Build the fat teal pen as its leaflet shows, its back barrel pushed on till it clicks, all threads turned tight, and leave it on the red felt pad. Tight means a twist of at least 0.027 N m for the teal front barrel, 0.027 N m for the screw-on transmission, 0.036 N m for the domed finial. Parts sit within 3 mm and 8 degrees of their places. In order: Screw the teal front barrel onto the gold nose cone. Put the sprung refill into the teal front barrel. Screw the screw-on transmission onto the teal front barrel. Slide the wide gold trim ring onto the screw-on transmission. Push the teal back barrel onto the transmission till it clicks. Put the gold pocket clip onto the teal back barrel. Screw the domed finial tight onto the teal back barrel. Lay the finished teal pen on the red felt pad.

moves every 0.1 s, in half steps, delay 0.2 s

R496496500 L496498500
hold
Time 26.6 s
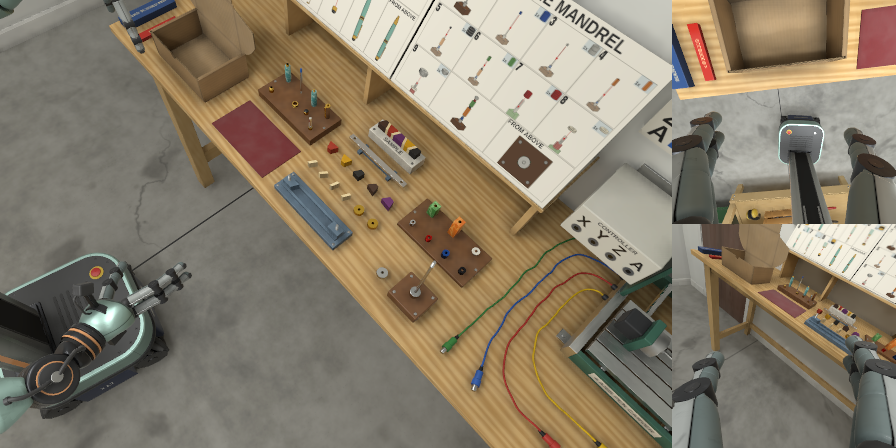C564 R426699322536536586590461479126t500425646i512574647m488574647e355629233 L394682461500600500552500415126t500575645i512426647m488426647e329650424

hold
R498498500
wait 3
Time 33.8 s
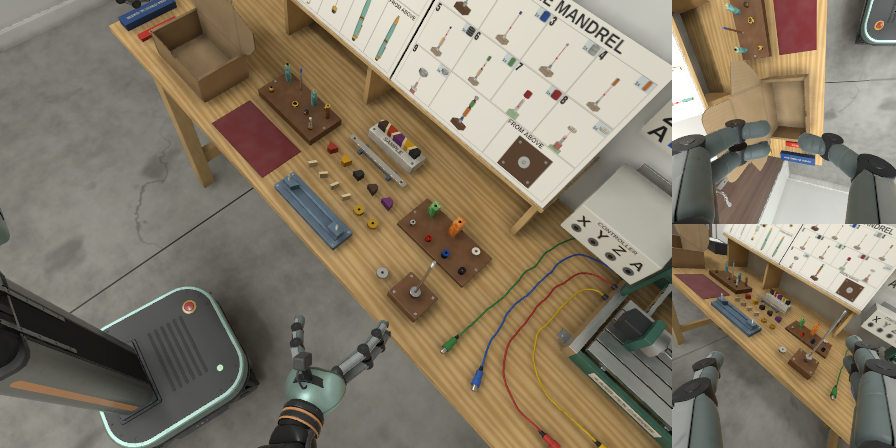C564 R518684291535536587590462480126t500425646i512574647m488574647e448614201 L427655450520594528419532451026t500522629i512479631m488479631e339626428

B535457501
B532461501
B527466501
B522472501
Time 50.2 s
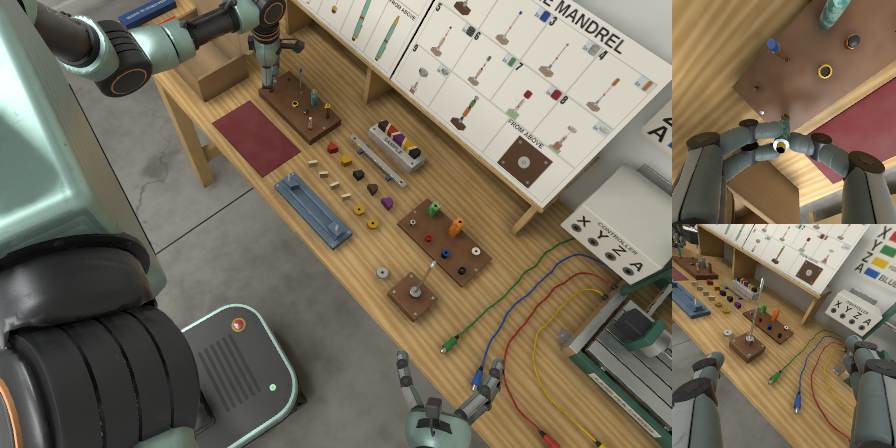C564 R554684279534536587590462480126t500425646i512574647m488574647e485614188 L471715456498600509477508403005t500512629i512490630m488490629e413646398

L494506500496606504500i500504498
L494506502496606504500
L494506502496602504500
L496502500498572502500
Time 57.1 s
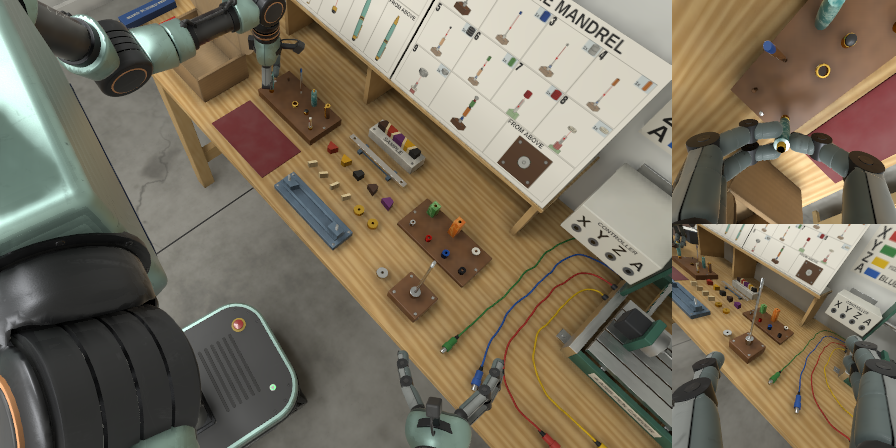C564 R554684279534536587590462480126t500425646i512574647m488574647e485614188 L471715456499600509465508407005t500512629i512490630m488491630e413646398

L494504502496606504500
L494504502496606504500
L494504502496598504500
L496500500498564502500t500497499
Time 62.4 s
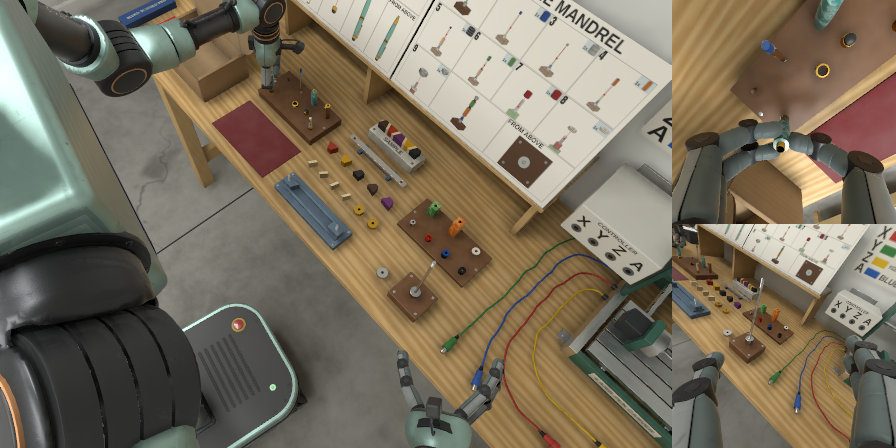C564 R554684279534536587590462480126t500425646i512574647m488574647e485614188 L471715456499600509473508404005t500512630i512490630m488490630e413646398

L494504502496606504500
L494502502496606504500i500503499
L494502502496604504500
L496500502498582502500
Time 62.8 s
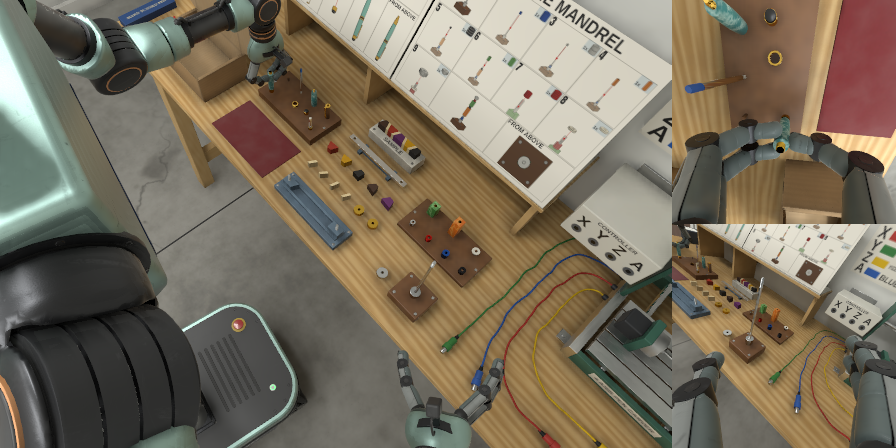C564 R554684279534536587590462480126t500425646i512574647m488574647e485614188 L471715456502600507415505448005t500512629i512490630m488490630e412646399

L496494500498544500500
L496492498500492500500
L498494498502440498500t500498499i500502499
L500494498502408496500
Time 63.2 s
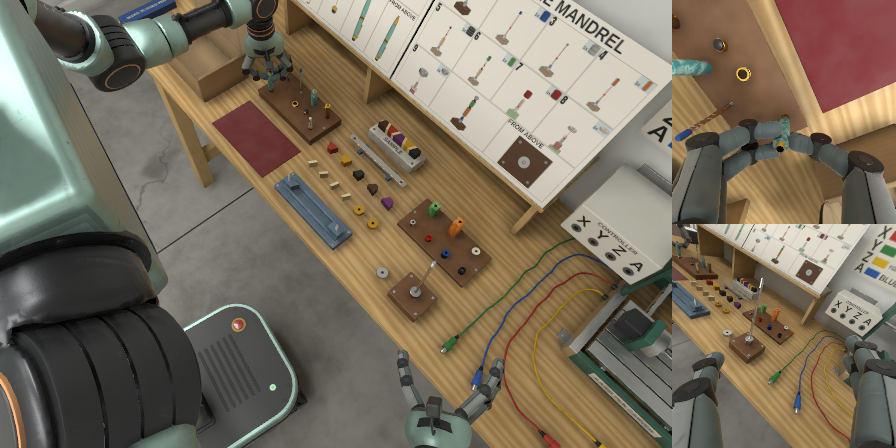C564 R554684279534536587590462480126t500425646i512574647m488574647e485614188 L471715456503600504403504477005t500512629i512490631m488490631e411646400

L500494498502398496500
L500496498504396498500
L500498498504398498500
L500500498502396496500m500502499
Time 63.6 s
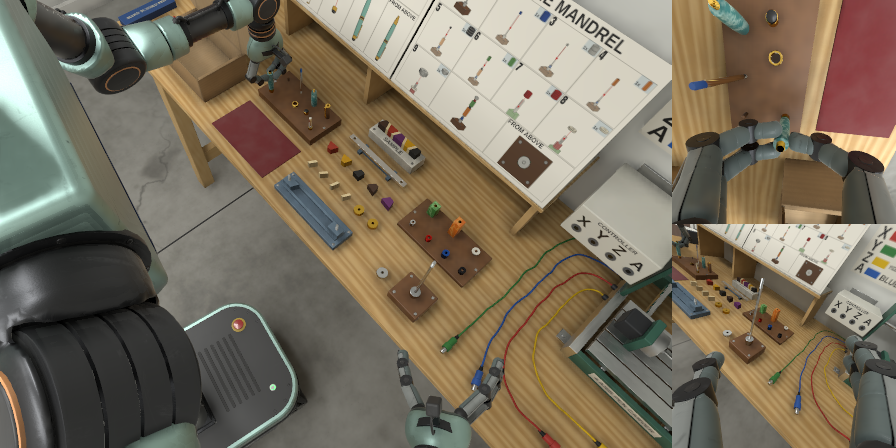C564 R554684279534536587590462480126t500425646i512574647m488574647e485614188 L471714456500600508440507420005t500512629i512490631m488490631e412646399

L500500498502398496500
L500502498502420498500
L498506500502458498500
L496506500500512500500
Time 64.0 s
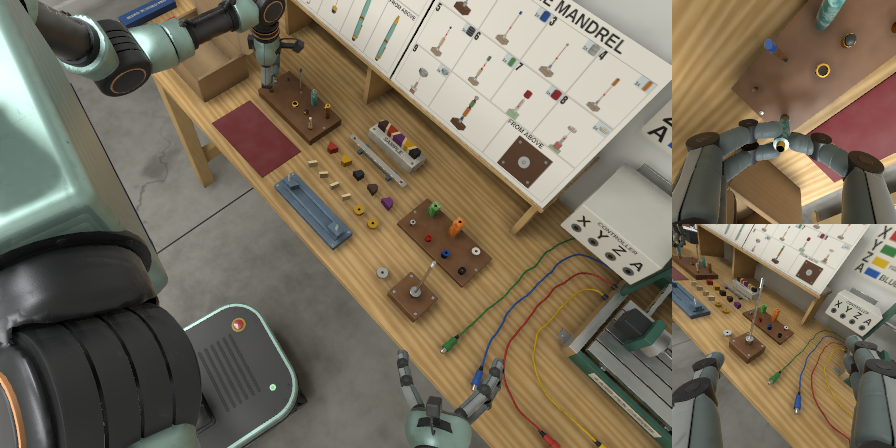C564 R554684279534536587590462480126t500425646i512574647m488574647e485614188 L471715456496600509505509401005t500512629i512490630m488490631e414646398

L494506498498562502500t500498499i500501500
L494504500496592504500i500502500
L494504502496602504500t500497499
L494504502496604502500i500503499m500503499
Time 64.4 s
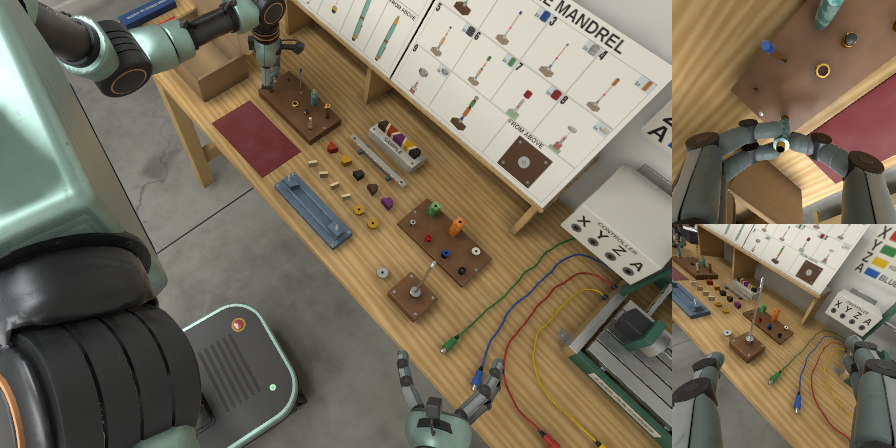C564 R554684279534536587590462480126t500425646i512574647m488574647e485614188 L471715456499600509465508407005t500512629i512490630m488490630e413646398

L494504502496608502500
L494504502498606504500
L494504502498604504500
L494500502498584502500
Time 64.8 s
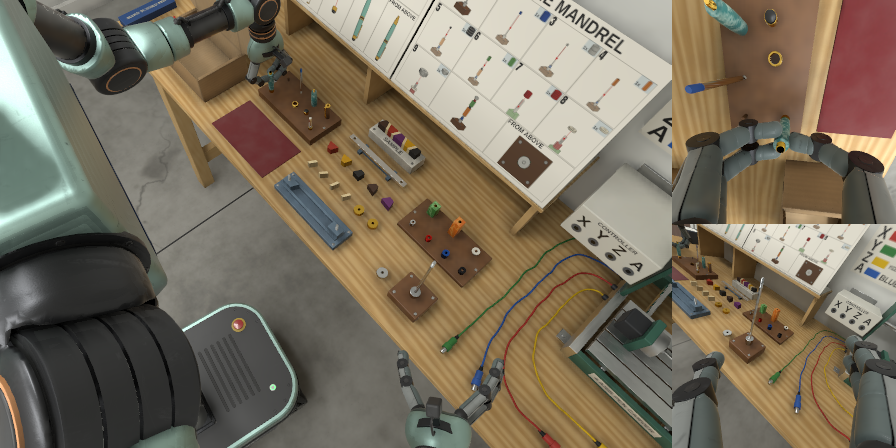C564 R554684279534536587590462480126t500425646i512574647m488574647e485614188 L471715456502600507415505447004t500512629i512490630m488490630e411646399

L496494500498544502500
L496494500500490500500
L498494498502440498500t500498499i500502499m500502499
L498494498502408496500
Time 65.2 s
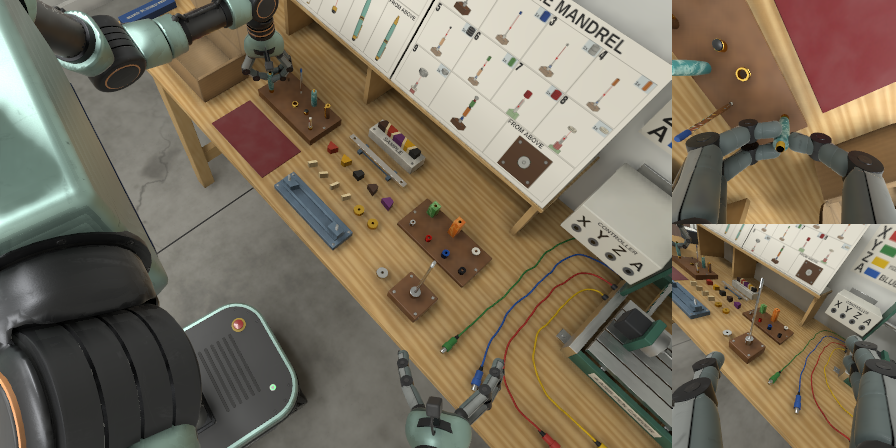C564 R554684279534536587590462480126t500425646i512574647m488574647e485614188 L471715456503600505403504477005t500512630i512490631m488490631e411646400

L500496496502398496500
L500496498502398496500
L500496498504398498500t500499499
L500496498504396498500
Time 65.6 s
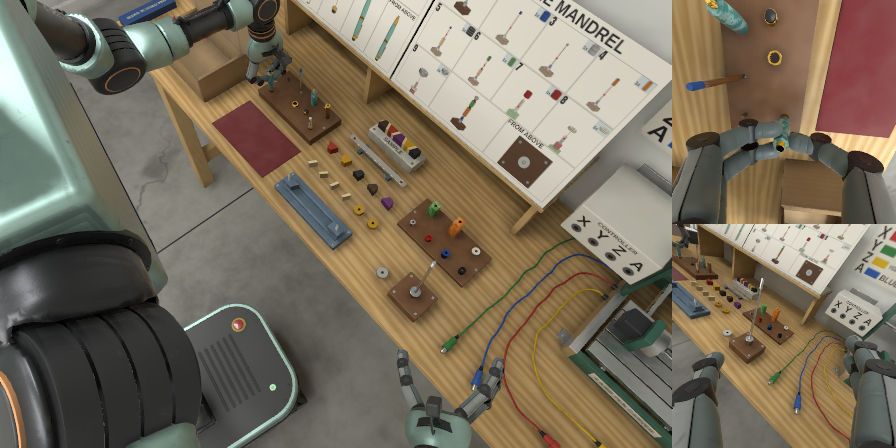C564 R554684279534536587590462480126t500425646i512574647m488574647e485614188 L471715456501600508440506420005t500512630i512490631m488490631e411646399

L502498498502398496500
L500500500502418496500i500501499
L498504500502460498500
L498506500500510500500t500498499
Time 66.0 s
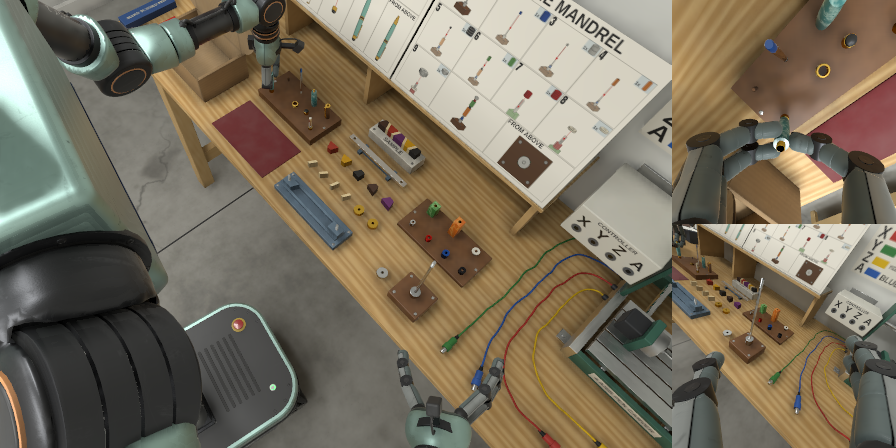C564 R554684279534536587590462480126t500425646i512574647m488574647e485614188 L471715456497600509505509401005t500513630i512490631m488490631e414646398

L496506500498562502500
L494504500496592504500i500502500
L494504500496604504500t500497498i500502499m500502499
L494504500498604502500
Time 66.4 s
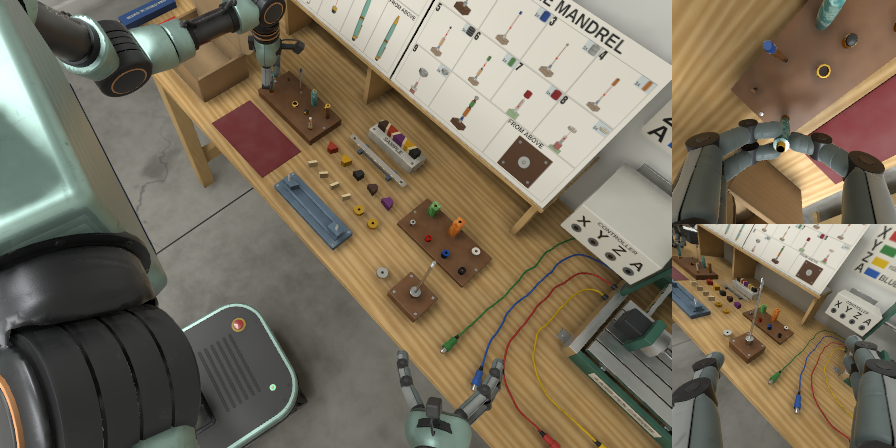C564 R554684279534536587590462480126t500425646i512574647m488574647e485614188 L471715456498600509473508404005t500512629i512490630m488490630e413646398

L494504500498604502500
L494504502496604504500t500497499m500503499
L494504502496606504500i500503499
L494502502498584504500
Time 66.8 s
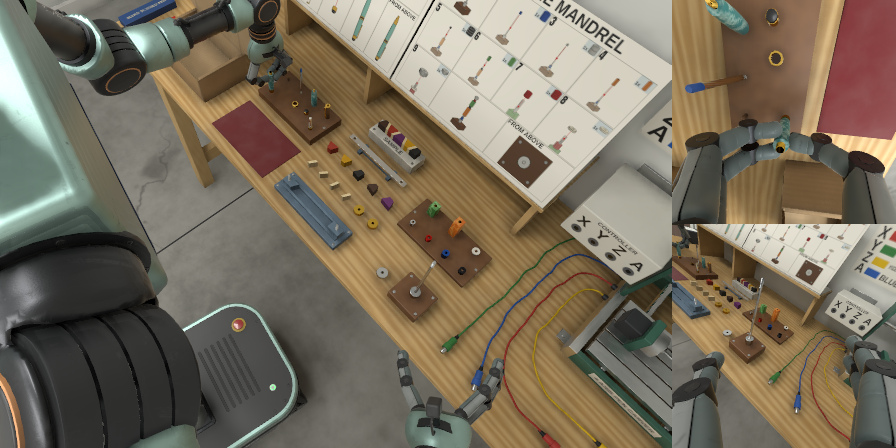C564 R554684279534536587590462480126t500425646i512574647m488574647e485614188 L471716456502600507415505447005t500512629i512490630m488490630e411646399

L494502500498546502500t500496499
hold
hold
L496504500
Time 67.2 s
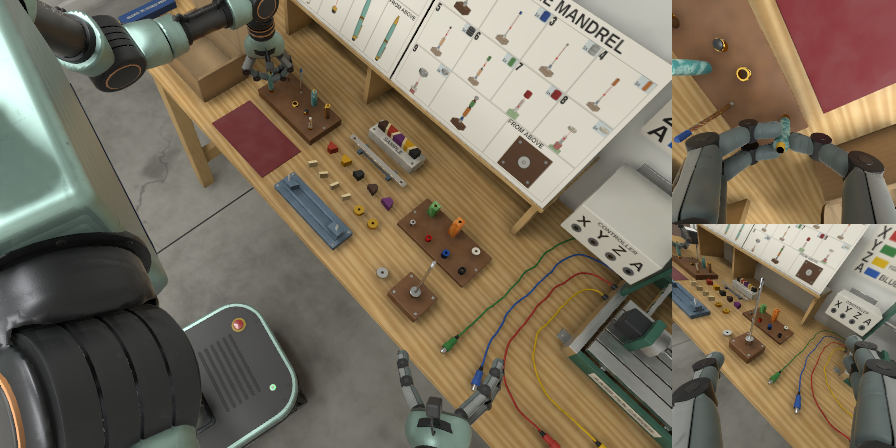C564 R554684279534536587590462480126t500425646i512574647m488574647e485614188 L471715456503600504402504483004t500512629i512490630m488490630e411645400

hold
Lt500498499
L496500500m500503499
L496494500
L496492498500478500500i500502499m500502499
L498494498502438498500t500499499i500502499
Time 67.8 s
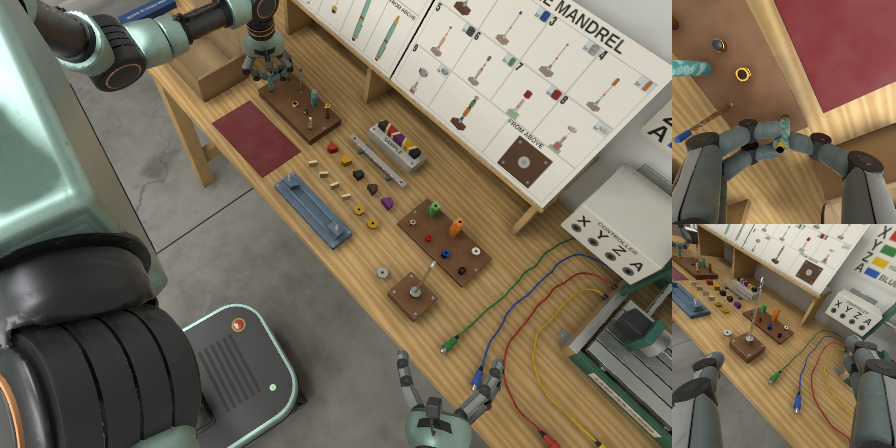C564 R554684279534536587590462480126t500425646i512574647m488574647e485614188 L471715456503600504402504483005t500512629i512490631m488490631e411645400

L498494496504408496500
L500496496504400496500
L500496498502398496500t500498499
L500496498502396496500
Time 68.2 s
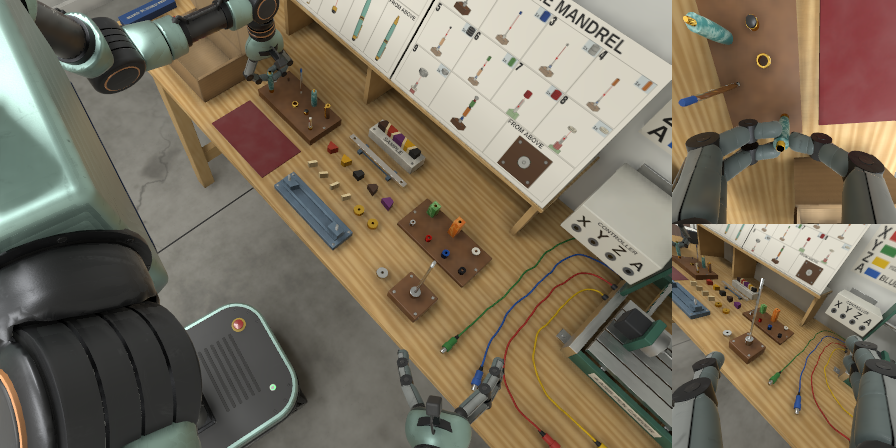C564 R554684279534536587590462480126t500425646i512574647m488574647e485614188 L471715456501600507426506433005t500512630i512490631m488490631e411646399

L500496500502396498500
L500498498502396498500
L500502498502418498500
L500506500502460498500
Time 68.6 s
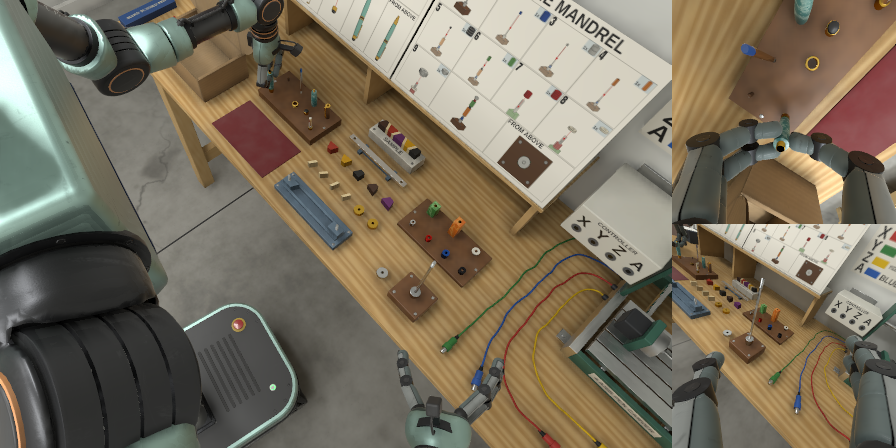C564 R554684279534536587590462480126t500425646i512574647m488574647e485614188 L471715456497600508501508400005t500512630i512490631m488490631e414646398

L498508500500512500500t500497499
L494506500498562502500
L494504500498592502500
L494504500498602502500
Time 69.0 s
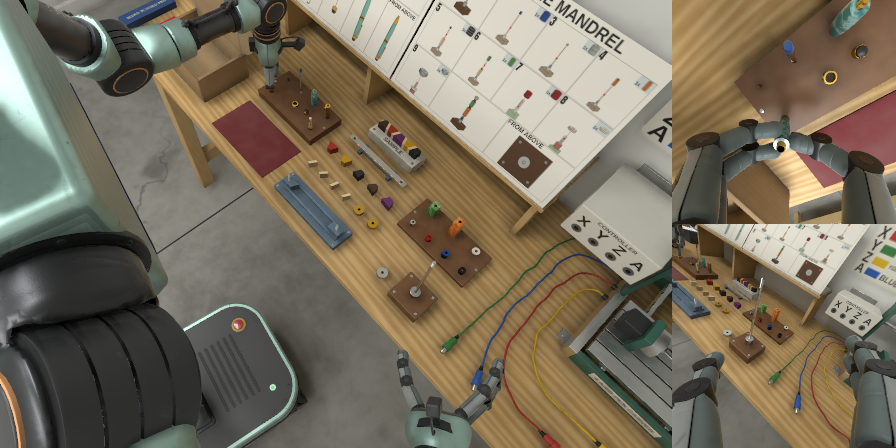C564 R554684279534536587590462480126t500425646i512574647m488574647e485614188 L471715456497600509491509401005t500512630i512490630m488490630e414646398

L494504500496606504500t500497498i500502499m500503499
L494504500496606504500
L494504502496606504500
L494504502498604504500
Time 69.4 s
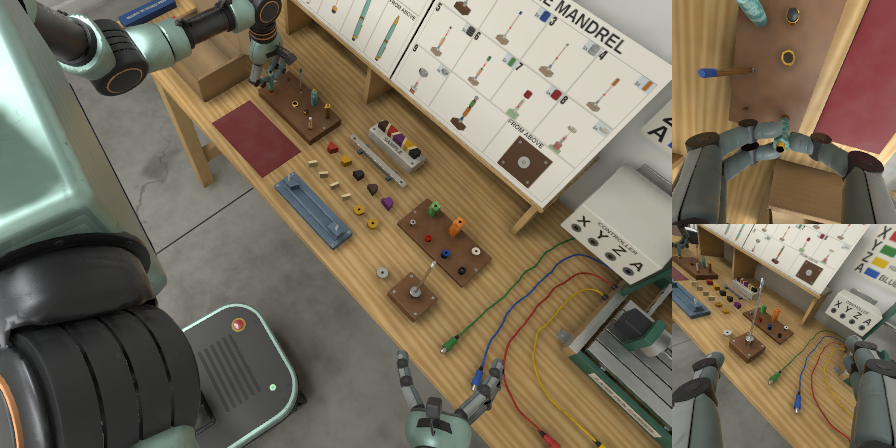C564 R554684279534536587590462480126t500425646i512574647m488574647e485614188 L471715456501600507426506433004t500512629i512490630m488490630e412646399

L494500500498582502500i500503500
L494494500498544502500
L496492500500490500500i500503499
L498494498502440498500t500498499i500502499
